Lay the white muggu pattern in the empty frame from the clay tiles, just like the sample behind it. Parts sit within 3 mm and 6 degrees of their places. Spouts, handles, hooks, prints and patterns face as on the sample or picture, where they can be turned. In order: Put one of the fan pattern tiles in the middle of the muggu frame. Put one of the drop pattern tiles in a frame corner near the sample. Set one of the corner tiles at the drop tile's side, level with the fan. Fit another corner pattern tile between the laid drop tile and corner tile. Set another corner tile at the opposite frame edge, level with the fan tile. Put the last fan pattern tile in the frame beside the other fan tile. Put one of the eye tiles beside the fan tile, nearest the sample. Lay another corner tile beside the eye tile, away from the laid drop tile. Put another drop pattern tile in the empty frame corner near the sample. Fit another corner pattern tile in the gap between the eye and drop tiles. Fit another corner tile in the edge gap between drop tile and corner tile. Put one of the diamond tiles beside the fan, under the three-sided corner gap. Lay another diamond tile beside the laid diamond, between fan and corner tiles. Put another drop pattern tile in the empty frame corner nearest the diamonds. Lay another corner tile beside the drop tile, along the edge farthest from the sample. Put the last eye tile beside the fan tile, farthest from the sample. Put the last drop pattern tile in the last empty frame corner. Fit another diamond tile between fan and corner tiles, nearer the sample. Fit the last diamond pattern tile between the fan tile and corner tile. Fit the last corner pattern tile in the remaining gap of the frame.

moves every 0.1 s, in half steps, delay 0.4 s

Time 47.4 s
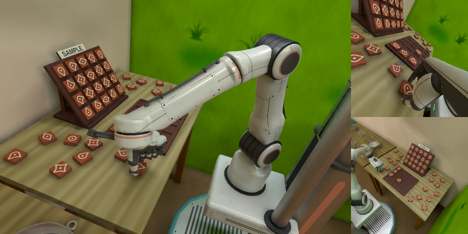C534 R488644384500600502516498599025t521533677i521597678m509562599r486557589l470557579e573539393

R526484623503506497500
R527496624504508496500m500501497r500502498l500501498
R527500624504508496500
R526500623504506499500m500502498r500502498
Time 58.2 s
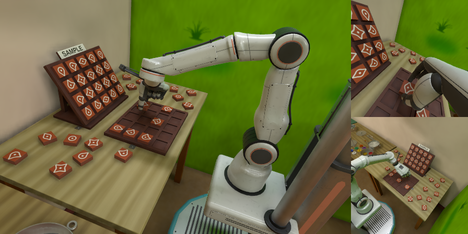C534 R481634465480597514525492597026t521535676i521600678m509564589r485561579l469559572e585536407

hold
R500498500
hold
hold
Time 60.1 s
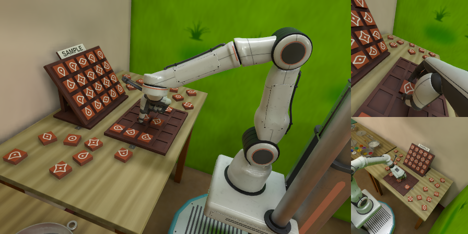C534 R483643457474596510529497596025t521535676i521600678m509564589r485561579l469559572e586536406

R503502500501500501500t500501500i500499500
R503500500t500499500i500501500
Rt500498500i500501500
R500486500t499497500i500502500
R500462500t499496500i500502500
R489452494500496497500t500494500i500503500m500499503r500499502l500499502
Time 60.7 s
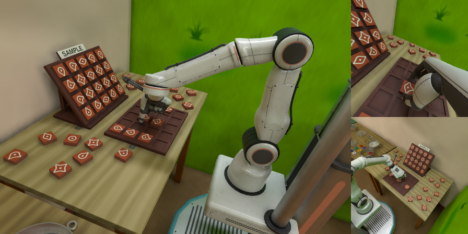C534 R483643457473596510529498596026t522535676i521601678m509564589r485561579l469559572e586536406

R468460480499488496500m500499508r500498506l501498505
R445474464499480493500m500499508r500498505l501497508
R429488446498470491500m500500509r500498509l501499505
R421498434498466491500m500500508r500500505l500500502
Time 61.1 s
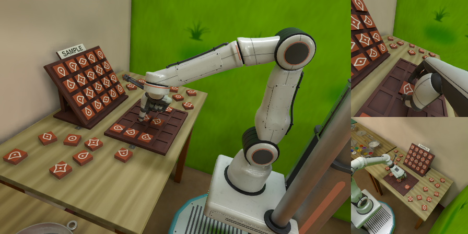C534 R483640457473596511529497596030t521532676i521604678m509564589r485561579l469559572e588536405

R418498426499464493500m500499507r500501505l501500502
R421498426499462493500r500500503l500500502
R420498424499462493500m500500502r500500503l500500502
R421498426500464494500r500499502l500500502
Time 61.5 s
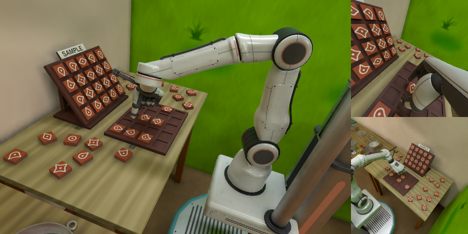C534 R473634449477597506514497599035t522528676i521606678m509562598r486558586l469557579e584536405

R420498424500462494500r500499502l501500502
R417498430500462494500l501500502
R411498432500462494500l501499502
R408498441500464494500
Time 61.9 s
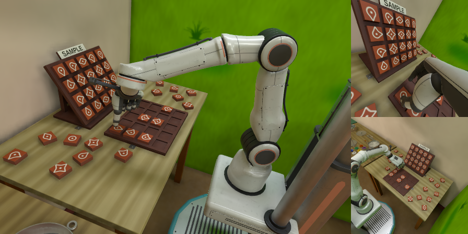C534 R456634433484599501487497599035t522528676i521606678m509561605r486558592l469557581e573538404

R405498449502464496500
R401498460502464496500
R395498471503464497500
R397508483503464497500
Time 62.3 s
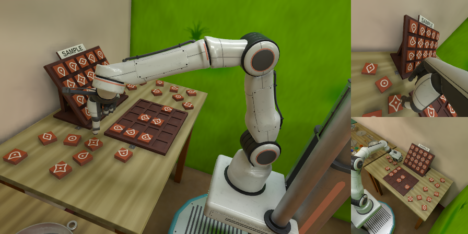C534 R438634417490600499461497592035t522528676i521606678m509562605r486557594l469556583e561543401

R408528495503468497500
R429534503503476500500
R457526504503486503500
R483508505
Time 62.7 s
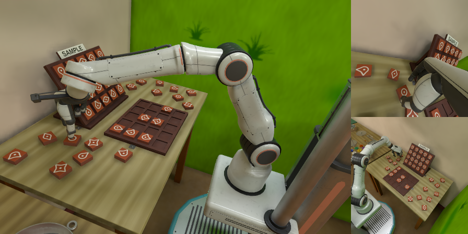C534 R416634407497600500438498578035t522528676i521606678m509562605r486557594l470556584e544552398

R496500504498498504500
hold
hold
hold
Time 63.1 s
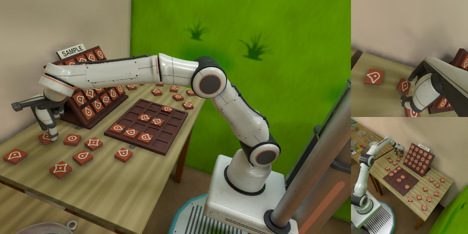C534 R401640406500600502424499566035t522528676i521606678m509562605r486557594l470556584e532563398

hold
R498502507
R490512512499498501500
R488522514
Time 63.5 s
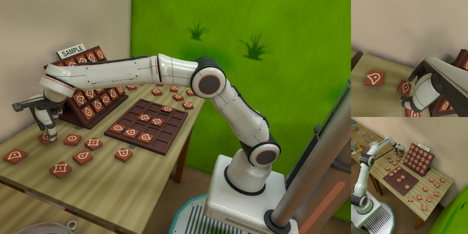C534 R400641406499600501424498565035t522528676i521606678m509562605r486557594l470556584e532563399

R494524508
R500516503
hold
R503498500501500501500
hold
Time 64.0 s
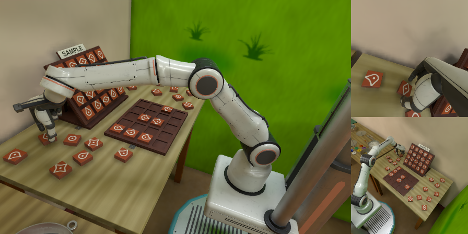C534 R398644408499600501423498564035t522528676i521606678m509562605r486557594l470556584e530564400

R503498500
hold
hold
hold
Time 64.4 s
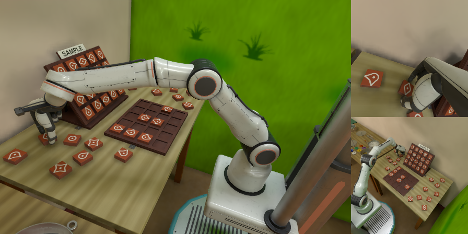C534 R398646408498600501423498564035t522528676i521606678m509562605r486557594l470556584e530565400

Rt499505500i500494500
R501498501500502500500t499510500i500489500
Rt500511500i500488500
R501498501500502500500t500498500i500488500
R504498502500504500500t501502500i501496499
Rt501508498i502492497m500500496r500500496l501500497
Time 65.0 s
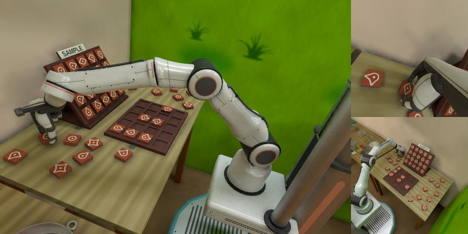C534 R398646408498600501423497564031t521530676i521603678m509562605r486557594l470556584e530565399

R503498500499502501500t501516497i502492497l501501496
R501494501499502501500t501514497m500500495r500500496
R501472501500502500500t501513498i501489498m500500495r500500496l501501496
R506448500500502500500i501488498r500500496
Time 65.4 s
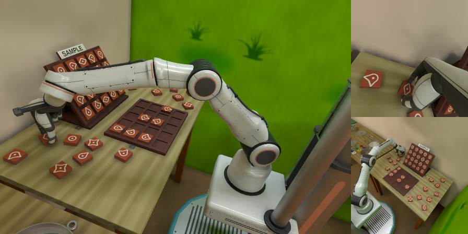C534 R398646408498600501425497566028t521530677i521597679m509562605r486557594l470556584e530565399

R529440496501508501500m500500496r500501496l500501497
R558446490503518500500m500500496r500501496l500501497
R590460488503534497500
R609472495503548497500m500500496r500501496l500501497
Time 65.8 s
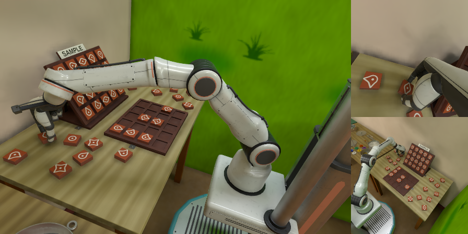C534 R398643408498600501426498567025t521533676i522598678m509562598r486557588l470557579e530565399

R617486515504556496500m500500496l500501497
R616494535504558496500
R604500560505556493500m500502498r499502498
R590500577503556492500
